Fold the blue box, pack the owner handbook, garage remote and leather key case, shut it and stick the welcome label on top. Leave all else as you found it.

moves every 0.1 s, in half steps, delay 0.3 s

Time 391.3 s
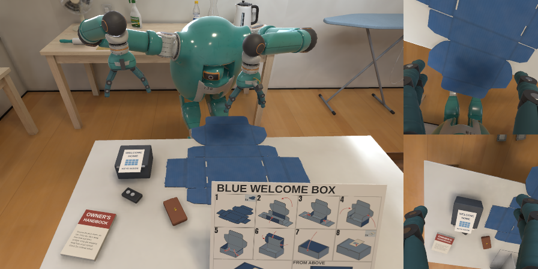C540 R431616451499600500595501532126t500425646i512574647m488574647e386583505 L541630454500600500405500467126t500575645i512426647m488426647e599583500

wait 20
R502500501501498498500
R504500501501496496500
R509502501499496494500
R511502502500494493500
R514500504502492489500
R517500504502490487500
R520502506499488483500
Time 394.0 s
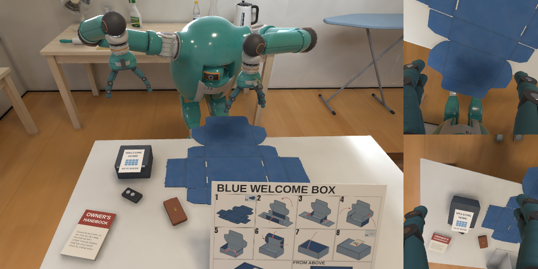C540 R433617451503600500594498535126t500425646i512574647m488574647e386583505 L541630454500600500405500467126t500575645i512426647m488426647e599583500

R524500506499486480500e494510506
R527498506500484478500e493516503
R530496505499482476500e495510504
R533496507499482473500e493512507
R537494510498480470500e493512507
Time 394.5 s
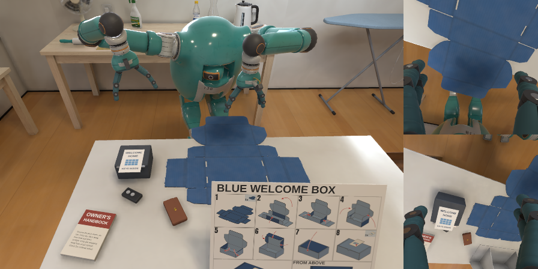C540 R439617453517598502588484545126t500425646i512574647m488574647e385584507 L541630454500600500405500467126t500575645i512426647m488426647e599583500

R539490509496480469500e492518505
R541486507494480465500
R543480507495480461500
R546476506493480460500e492522505
R547470504491482456500e493530500
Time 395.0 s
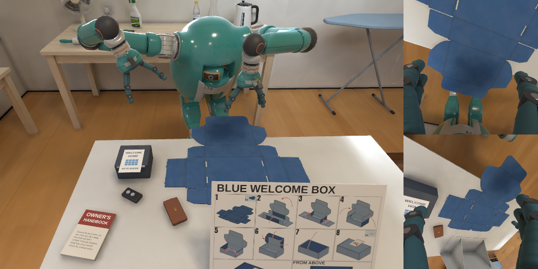C540 R450614455543590505571463561126t500425646i512574647m488574647e383588508 L541630454500600500405500467126t500575645i512426647m488426647e599583500

R546464503490482453500e493532500
R546460503488484452500e493526503
R545454501486486448500e494528501
R542448498487488446500e495538497
R535442494485490445500e498538492
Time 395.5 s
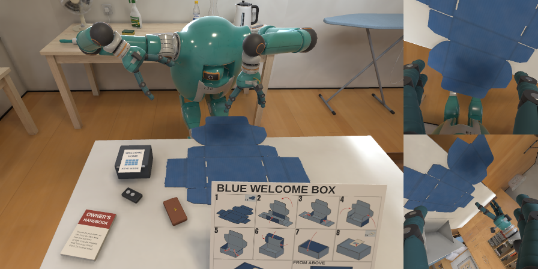C540 R462607456571570508543448573126t500425646i512574647m488574647e381594509 L541630454500600500405500467126t500575645i512426647m488426647e599583500

R533438490487494444500e500540488
R529434485488496442500e503542485
R525432480487500444500e505540482
R517432473491504444500
R514432468493506445500
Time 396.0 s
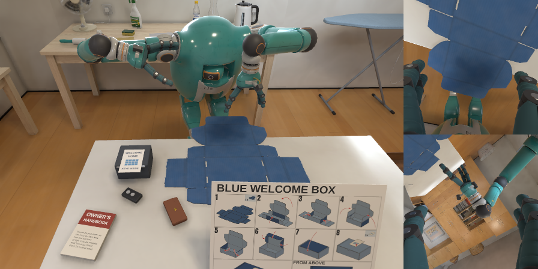C540 R474589454597524510505446584126t500425646i512574647m488574647e381603507 L541630454500600500405500467126t500575645i512426647m488426647e599583500

R511438462496510447500
R511442457499512450500
R512448453503514452500e524542463
R515456448507514457500e524532463
R520466444510516463500e529528459
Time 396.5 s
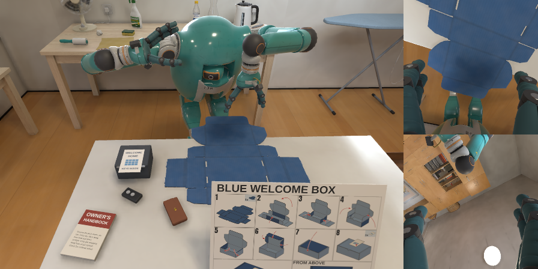C540 R479570445597475504485456589126t500425646i512574647m488574647e383613501 L541630454500600500405500467126t500575645i512426647m488426647e599583500

R528474439514516468500e534528455
R538482441516514475500e537522455
R550492442519514481500e539516454
R561500447521512490500e542510453
R575510451523510498500e545508453
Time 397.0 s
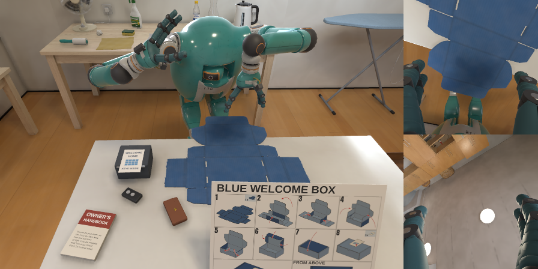C540 R483560432583445490482456588126t500425646i512574647m488574647e391621490 L541630454500600500405500467126t500575645i512426647m488426647e599583500

R587518454527508506500e552504450
R598528456532508514500e556500451
R604540461534506522500
R602550471536502528500e559502457
R591556481537498531500e555504464
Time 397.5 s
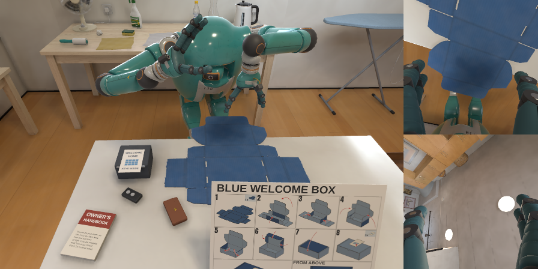C540 R504562415577445468488438577126t500425646i512574647m488574647e403624476 L541630454500600500405500467126t500575645i512426647m488426647e599583500

R579560492533496533500e551500469
R574564500530496538500e549494472
R566566505528494542500e548488474
R557570511524490547500e544482476
R548576514518488552500e541472477
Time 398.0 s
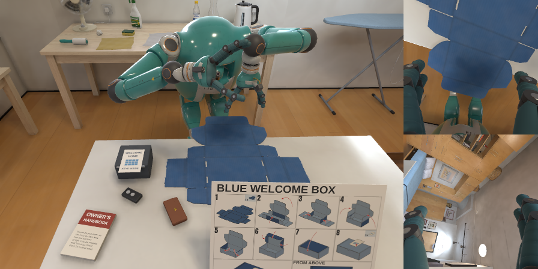C540 R530578409588481456509416554126t500425646i512574647m488574647e419625465 L541630454500600500405500467126t500575645i512426647m488426647e599583500

R535576516513486556500e537462479
R522578514508484560500e534450481
R502574508502480563500e526440486
R478562500500478562500e518436490
R463546498500480555500e513434494
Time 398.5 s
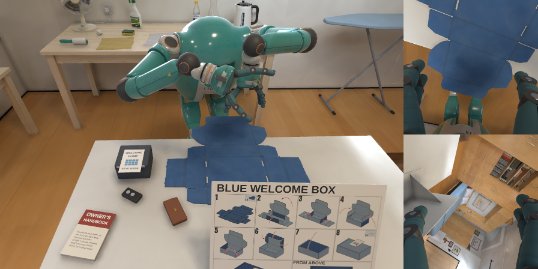C540 R543599413589531466544420542126t500425646i512574647m488574647e431619458 L541630454500600500405500467126t500575645i512426647m488426647e599583500

R453534496499480549500e504436501
R447520497500478543500e502436504
R447512501502478537500e502444504
R451502506504478531500e504452505 Le500502500
R455492511504478527500e506456506
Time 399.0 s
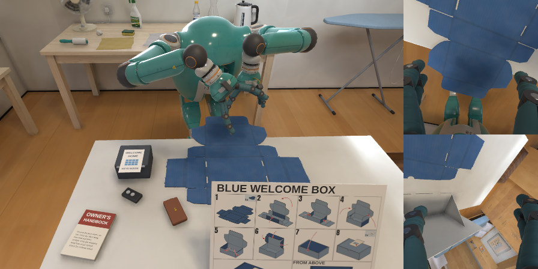C540 R534614414567572482568450553126t500425646i512574647m488574647e435602456 L541630454500600500405500467126t500575645i512426647m488426647e599583500

R461484515505480522500e505456508
R467484517505480518500e508460505
R474482519505480515500e507464507
R478480519504482512500e508468505
R482480520502484511500e505472508
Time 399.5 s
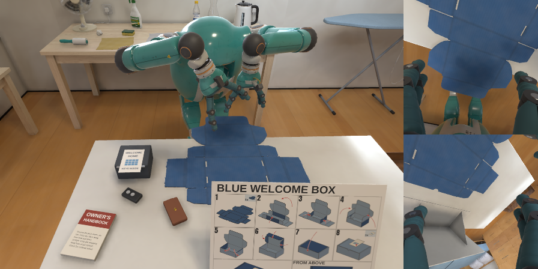C540 R521613417548588497567465566126t500425646i512574647m488574647e435589458 L541630454500600500406500467126t500575645i512426647m488426647e599583500

R485482519502484508500e506474506
R487484516503486507500e506476506
R490484512502488504500e504482505
R491486513502490504500e502488504
R492490509502492504500e502490504
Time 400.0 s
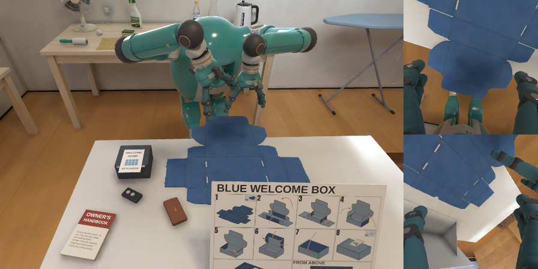C540 R515608422539592507558469575126t500425646i512574647m488574647e437581460 L541630454500600500405500467126t500575645i512426647m488426647e599583500

R496492507501494503500e503490502
R498496503
hold
hold
R500498500t500501500i500499500m500499500 L506496502t500499500i500501500m500501500
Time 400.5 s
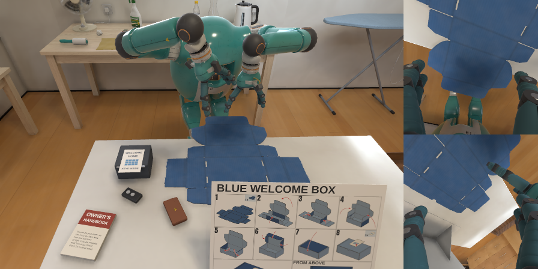C540 R513605425536593512553469579126t500425646i512574647m488574647e437577461 L541630454500600500405500467126t500575645i512426647m488426647e599583500

Rt500509500i500491500m500491500 L535480508497504508500t500491500i500509500m500509500
Rt500512500i500488500m500488500 L565462514496508517500t500488500i500512500m500512500
R502500501t500511500i500489500m500489500 L582454517496508521500t500489500i500511500m500511500
Rt500508499i500490499m500490499 L583454518496508521500t500492500i500511500m500511500
Rt500506500i500489500m500489500 L582454517495510518500t500494500i500511500m500511500
Rt500506500i500489500m500489500 L582452517495510518500t500494500i500511500m500511500
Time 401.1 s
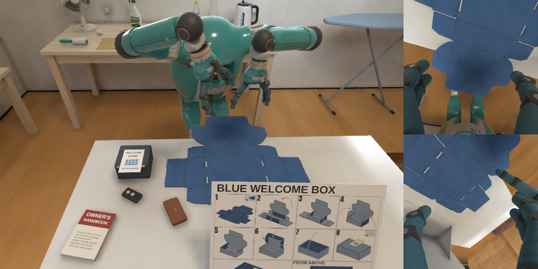C540 R513604425536593512553469579115t500433646i512565647m488565647e437577461 L548626455494600498405494470115t500567646i512435647m488435647e607582504

Rt500506500i500488499m500488499 L582454517497508519500t500494500i500511500m500511500
Rt500507499i500489495m500489495 L583454518496508521500t500493500i500511496m500511496
Rt500508500i500488490m500488490 L582454517494510520500t500492499i500511491m500511491
Rt500508500i500488486m500488486 L576456516495508518500t500492500i500513485m500513485
Rt500509496i500496493m500496493 L547476509498504511500t500491496i500504493m500504493
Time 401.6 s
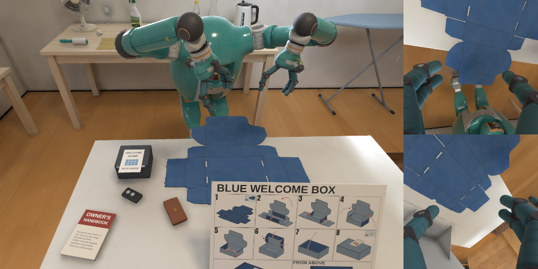C540 R513604425536593512553469579087t500444646i512548647m488548647e437577461 L570613460475597495406475479087t500556646i512451647m488451647e626583519

Rt500509492i500497494m500497494 L515492503t500491492i500503493m500503493
Rt500509489 Lt500491489i500502496m500502496
hold
Rt500503494 Lt500497495
Rt500503496 Lt500497496
